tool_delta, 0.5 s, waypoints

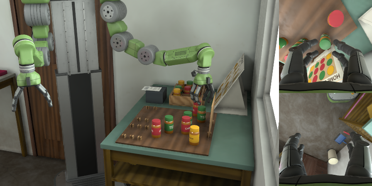R -467 481 1228, 0 100 0, 95 0 30, 126, tips 18 -74 147, 18 74 147, -18 74 147, -18 -74 147. L 312 575 1494, 0 100 1, 90 0 44, 40, tips 19 28 147, 18 -28 147, -18 -28 147, -18 28 146. Base. Camera 1502, -1 33 94, 100 2 0

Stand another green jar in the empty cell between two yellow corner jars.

R501500500500500500500 L494500502500499495501i500500500m500500500r500500500 B500500500
